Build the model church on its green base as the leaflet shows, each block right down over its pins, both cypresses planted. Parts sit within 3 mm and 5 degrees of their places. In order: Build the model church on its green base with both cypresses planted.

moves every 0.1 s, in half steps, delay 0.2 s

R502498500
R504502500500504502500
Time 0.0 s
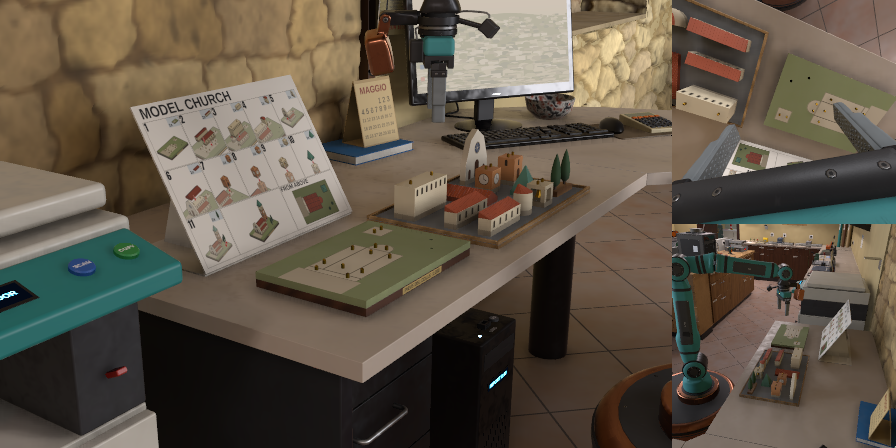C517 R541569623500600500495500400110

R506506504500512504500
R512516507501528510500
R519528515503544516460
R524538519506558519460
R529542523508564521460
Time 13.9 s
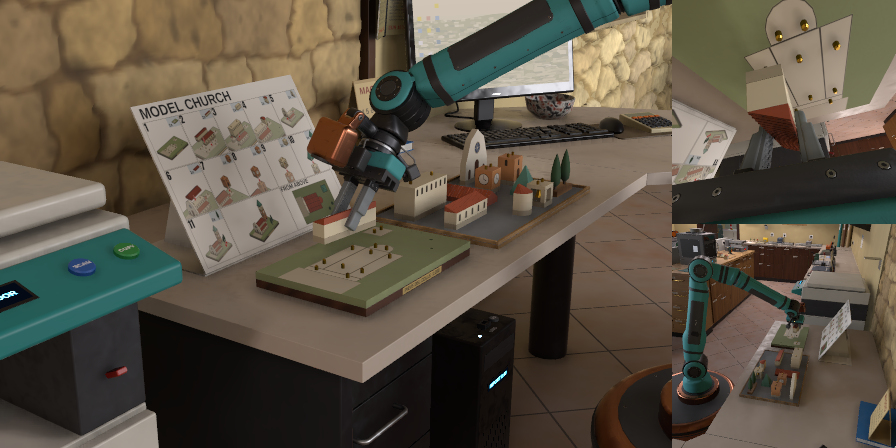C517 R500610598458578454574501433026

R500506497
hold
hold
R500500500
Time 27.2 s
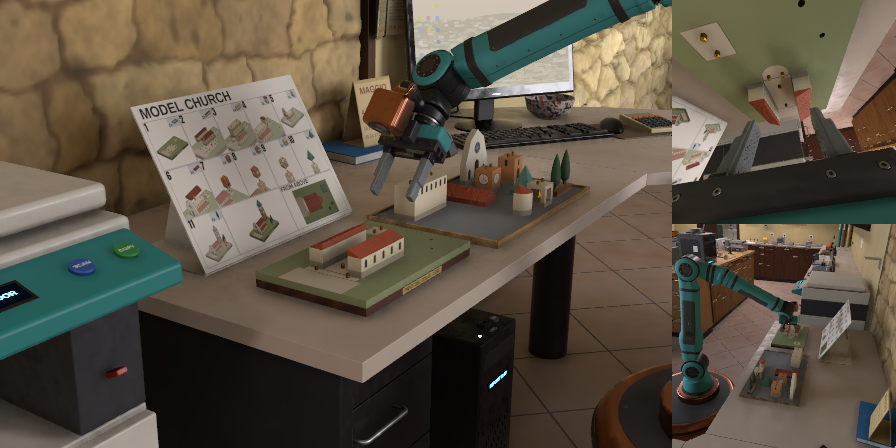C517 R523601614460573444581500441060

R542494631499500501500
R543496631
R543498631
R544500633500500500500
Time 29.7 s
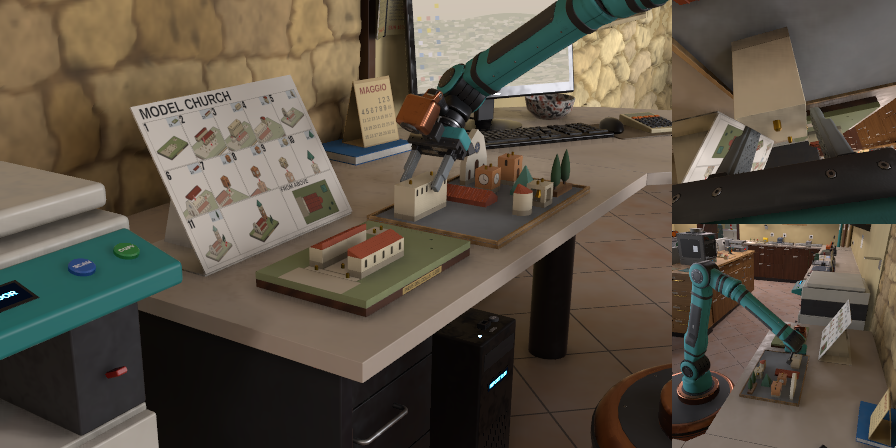C517 R539615673458571443580500441060

hold
hold
R501496499500500500481
hold
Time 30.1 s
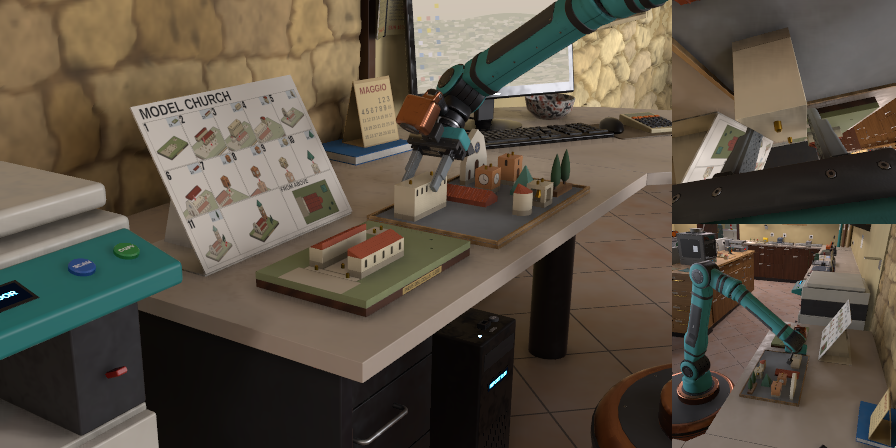C517 R539615673459571443581500441053

hold
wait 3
R500482497
R498466489
R486446461
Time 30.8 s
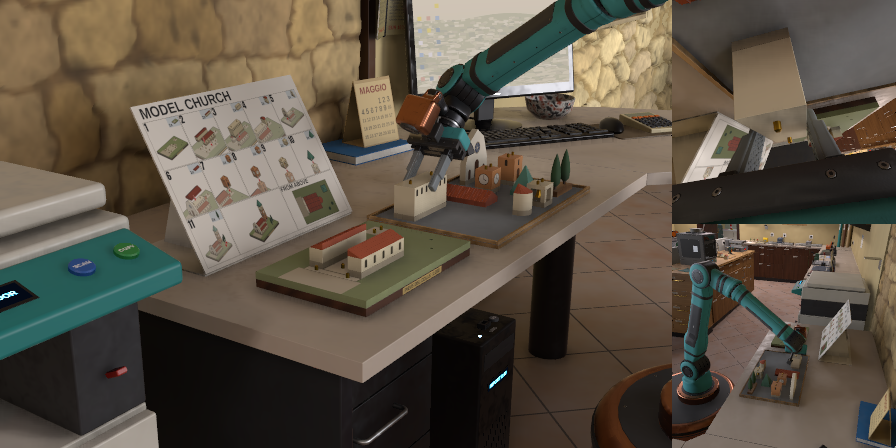C517 R539615673459571443581500441046

R475436431
R463436402
R455444387
R451454380
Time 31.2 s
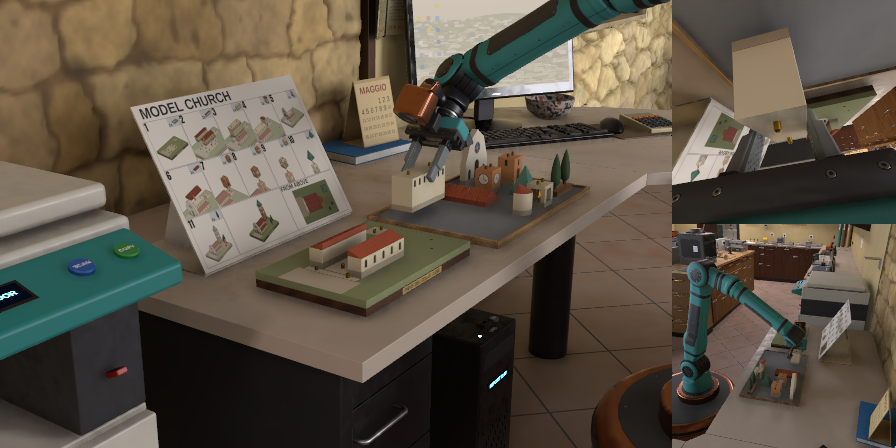C517 R537608668459571443581500441046

R451460377
R451464374
R451466374
R450468373
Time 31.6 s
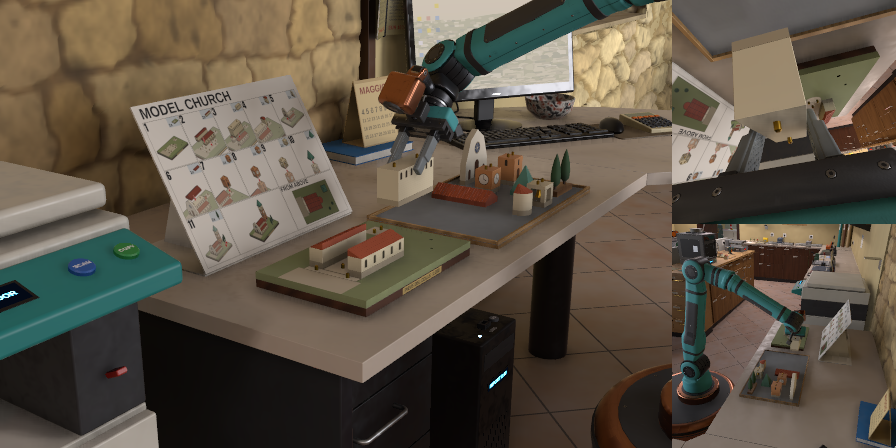C517 R528599645459571443581500441046

R450472373
R450474373
R450478373
R450484373
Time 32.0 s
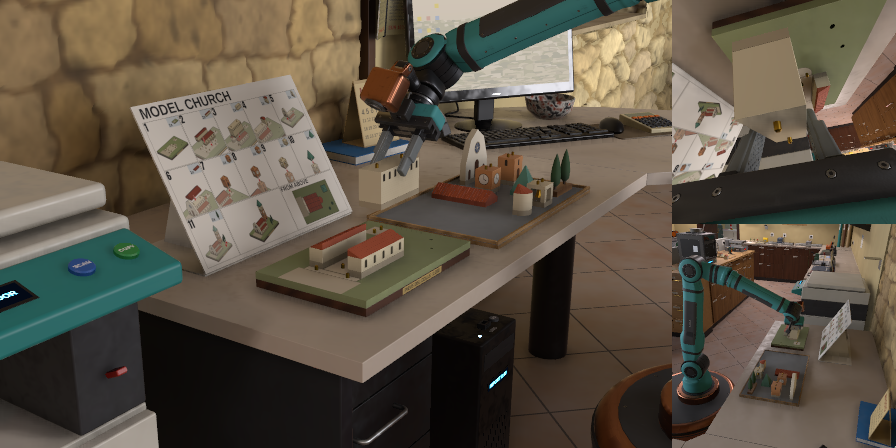C517 R520594626459571443581500441046

R451490374
R455502387499502501500
R464514406
R476522438
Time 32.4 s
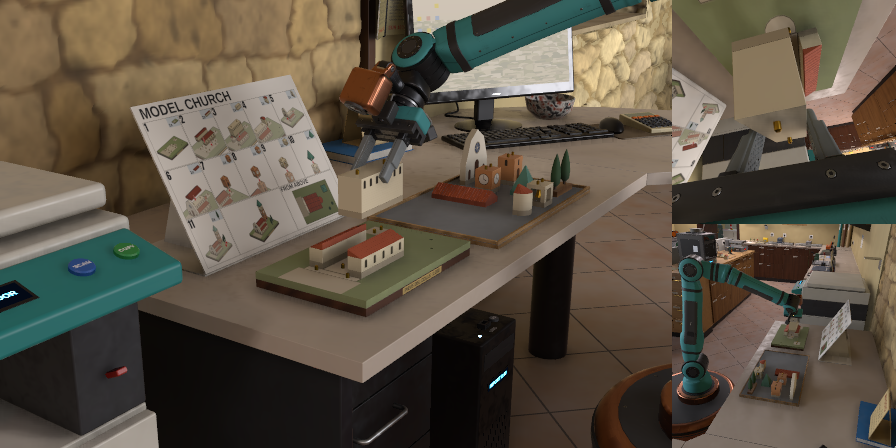C517 R510592602459571443581500441046

R489524467
R498518489
R500508497
hold
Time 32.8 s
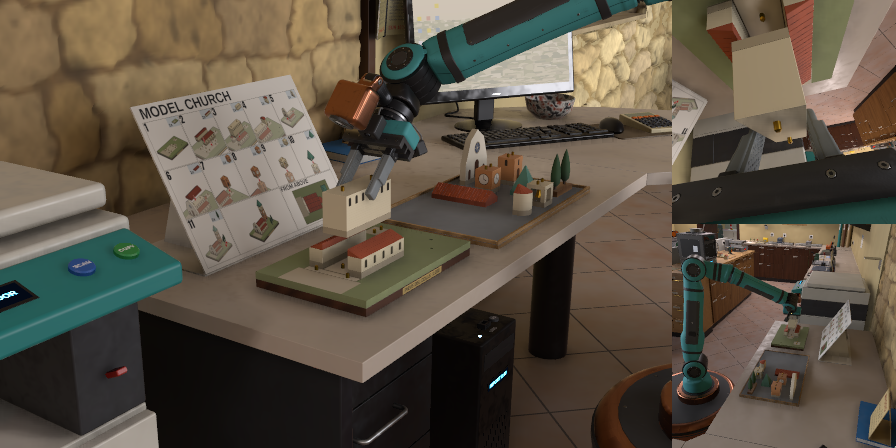C517 R506596591458571443580500441046

hold
hold
R503502500
R503506500
R503510500500498500500
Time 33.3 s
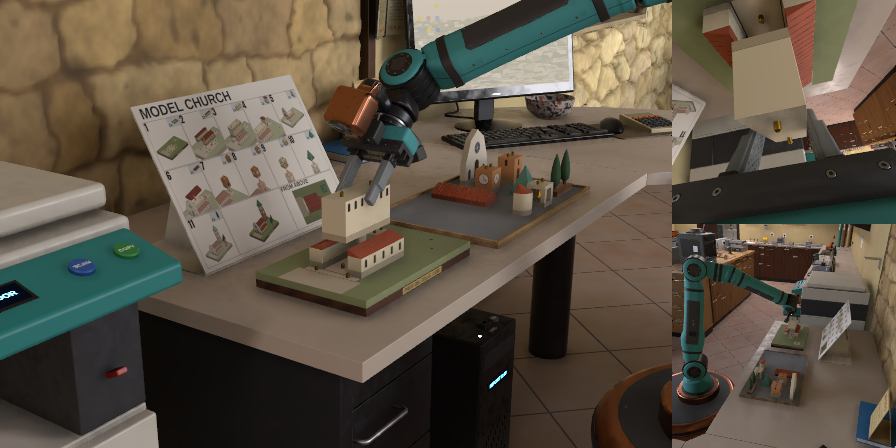C517 R505597591458571443580500441046

R503510500
R503510500
R501510499
R501510499
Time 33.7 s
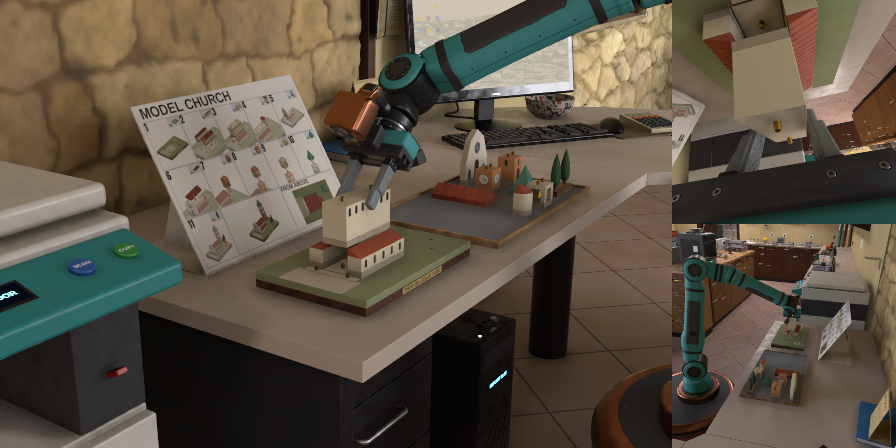C517 R506599591459571443581500441046

R501512499
R503512500
R503512500
R503510500
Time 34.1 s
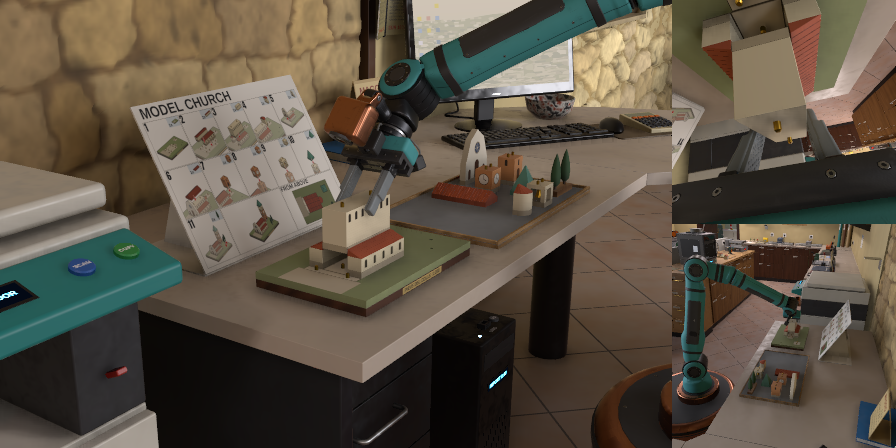C517 R505601591459571443581500441046

R501510499
R500510500
R500510500
R501510501
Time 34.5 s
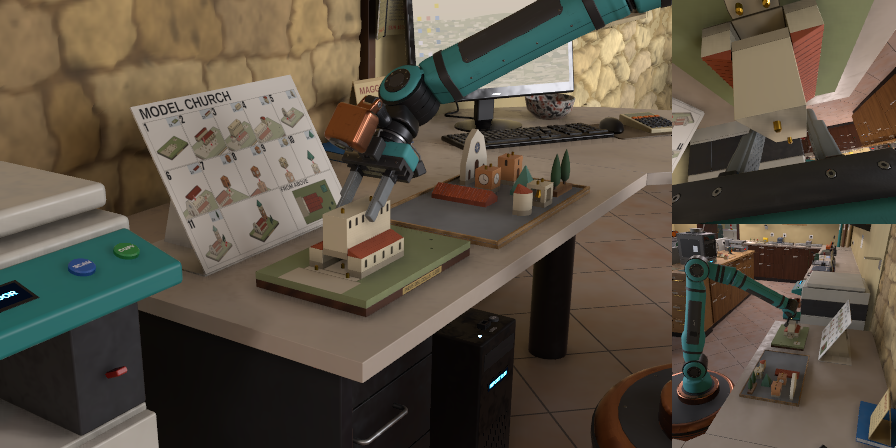C517 R506604591459571443581500441046

R503510500
R503510500
R501510499
R501510499
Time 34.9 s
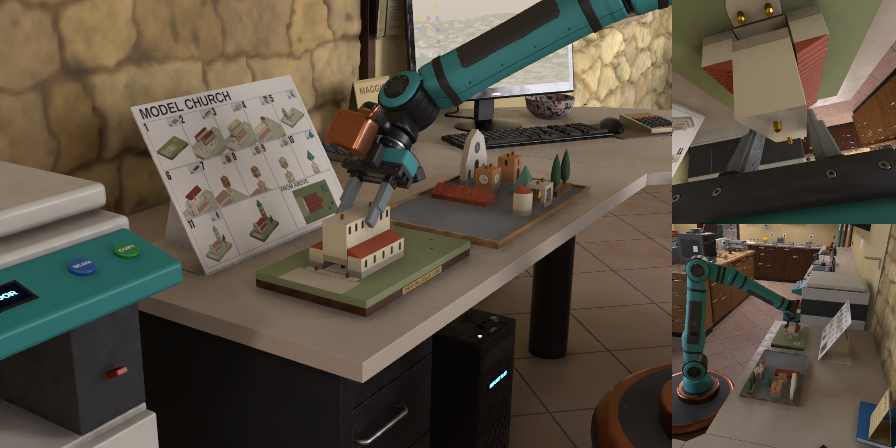C517 R506606591459571443581500441046

R501510499
R503510500
R503510500
R503508500
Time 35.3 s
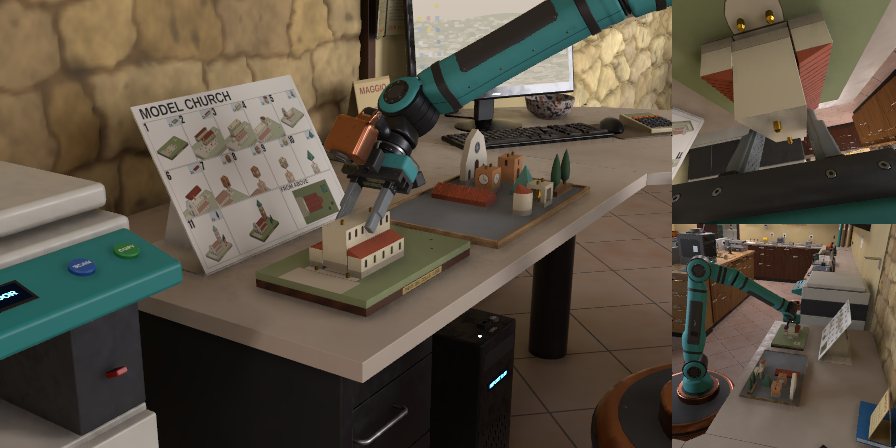C517 R505609591459571443581500441046

hold
hold
R501498499500500500510
R500498500500500500509
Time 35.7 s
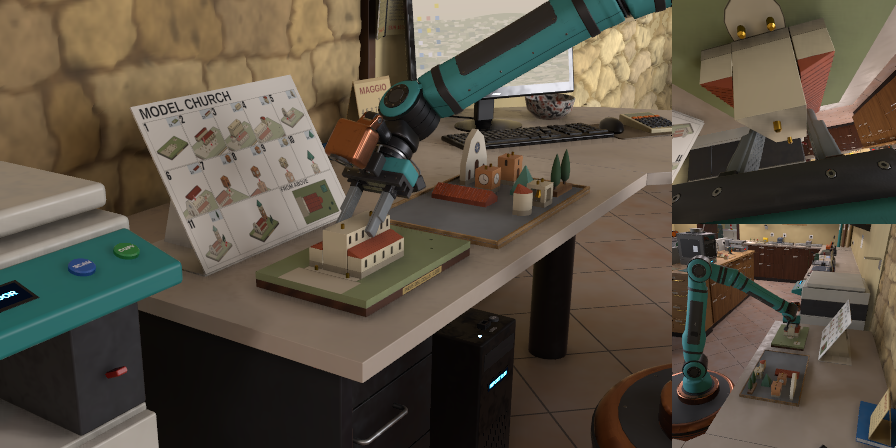C517 R506610591458571443581500441046

hold
R500496500
hold
hold
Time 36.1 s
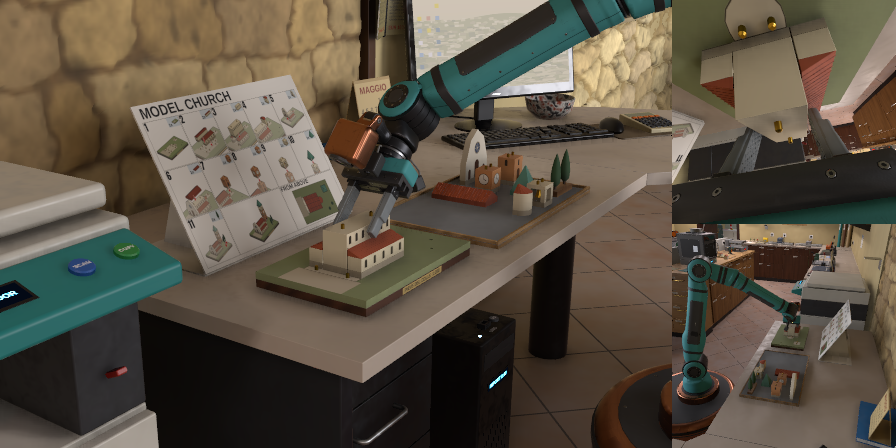C517 R505610591459571443581500441055

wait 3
R503482500500502500500
R507466505500504500500
R520442517501510499500
R538428533503518497500
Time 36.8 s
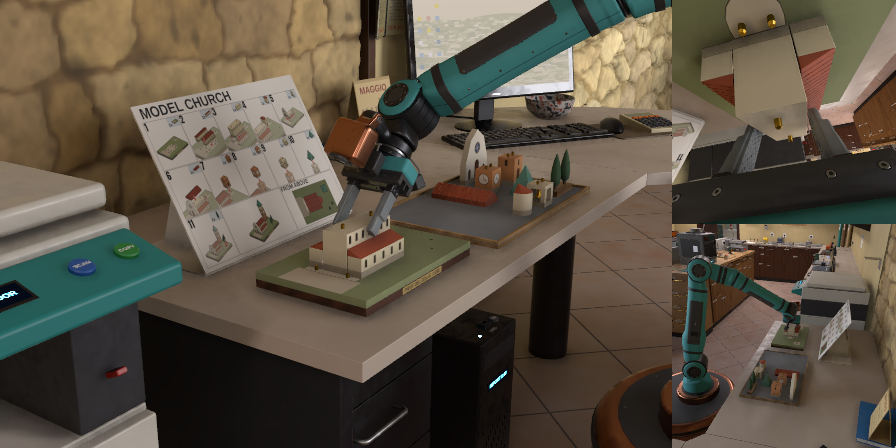C517 R505607592458571443580500441055

R557432551504530496500
R572450564506538497500
R581472574506544497500
R585486576507544495500
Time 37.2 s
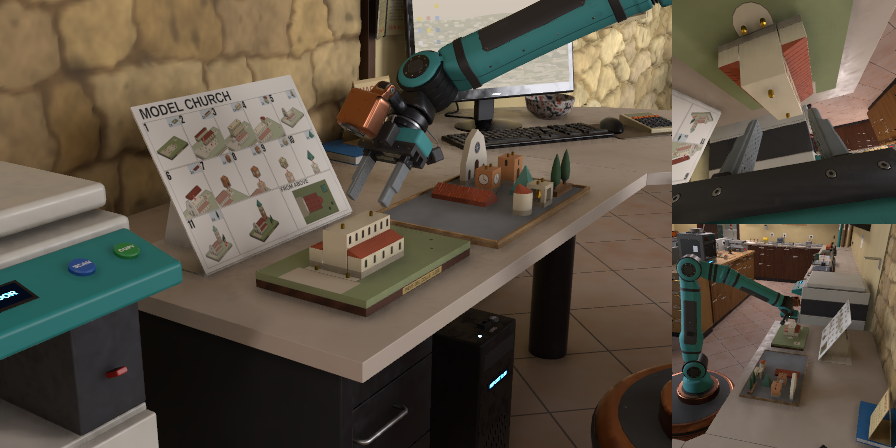C517 R514597599451573451570500429055

R587498578505546493500
R587506576504546493500
R588510578504546493500
R590510579505546493500
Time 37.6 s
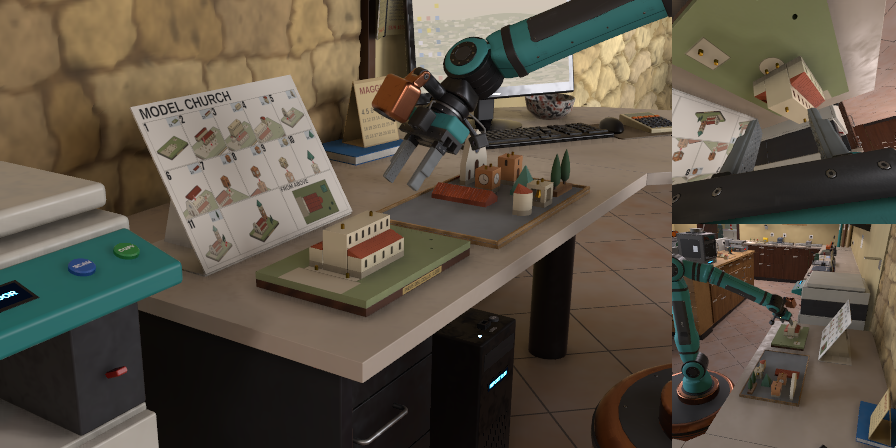C517 R529596613443575467549499413055

R591510579505546491500
R590508578505546491500
R590510578504546491500
R590510580503546492500
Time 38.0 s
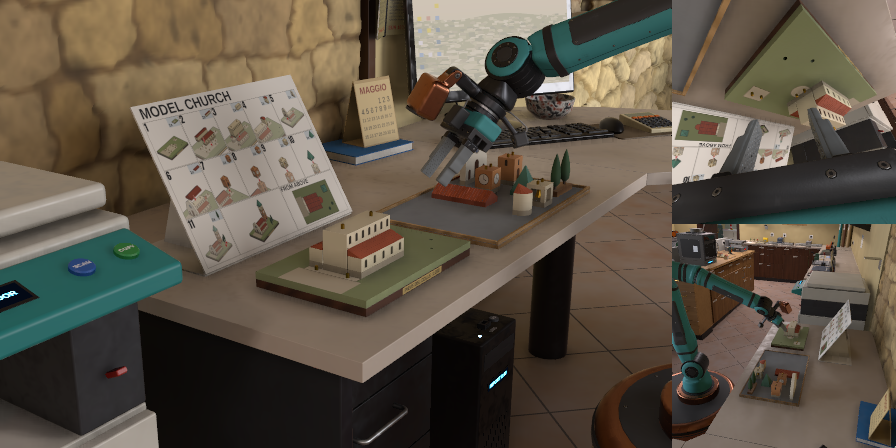C517 R544597626440578485523499403055

R592510579503546492500
R593510579502546492500
R593512579501546490500
R593512579501546490500
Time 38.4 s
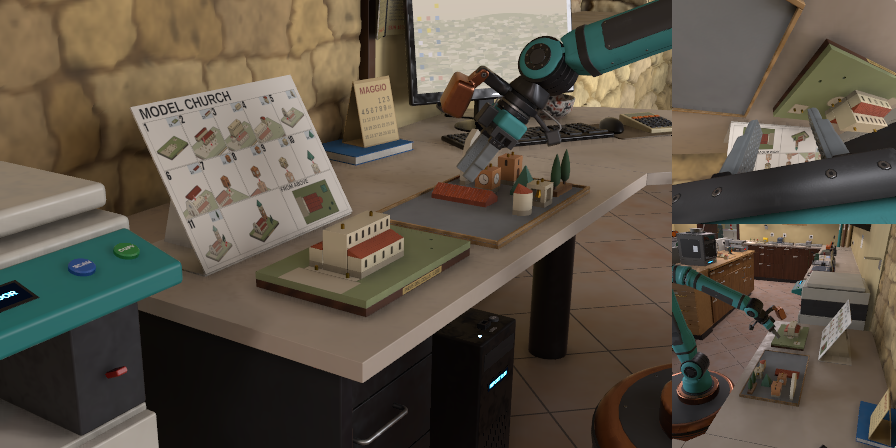C517 R558599638441581500500499400055

R593514578500546490500
R595516578500546492500
R593518576499546492500
R592522575499546492500
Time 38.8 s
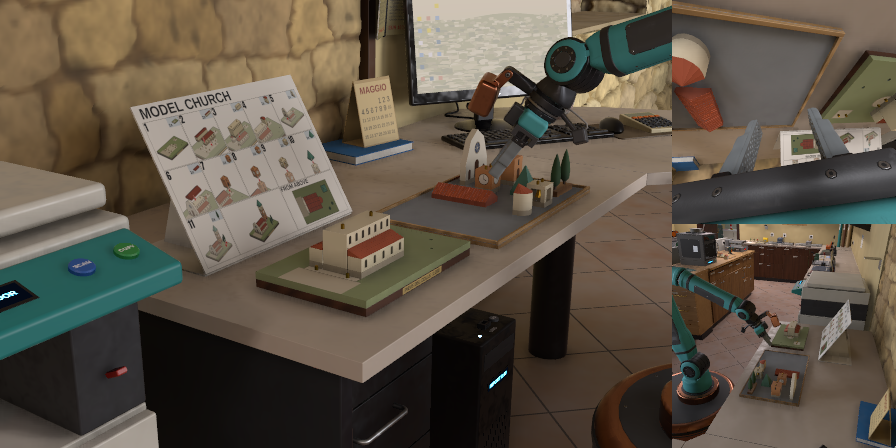C517 R575602653448584516469499405055

R582524566498542492500
R570524556499534494500
R551524540499524496500
R533522525500514497500
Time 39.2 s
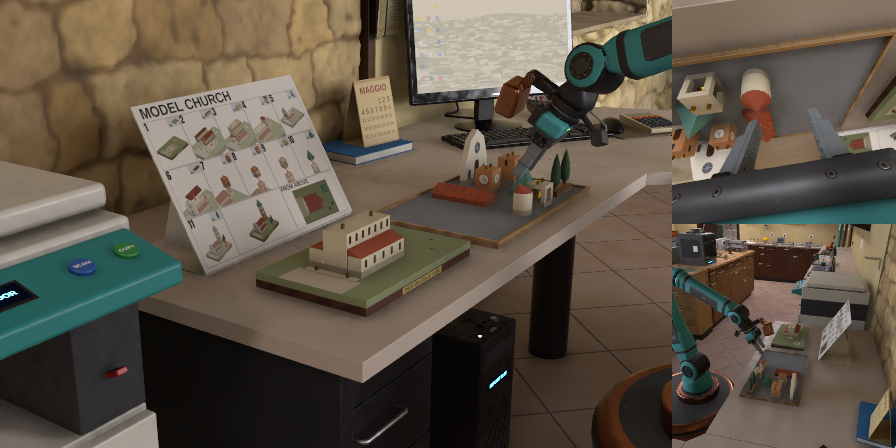C517 R588605664456586526449499414055

R517516512500508497500
hold
hold
hold
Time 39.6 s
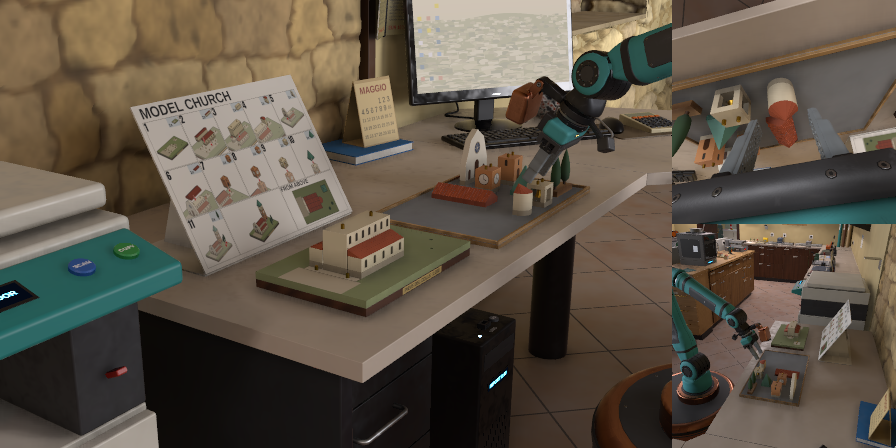C517 R594609668459587529441500419055

R497506503
R492516506
R486534512
R482548516
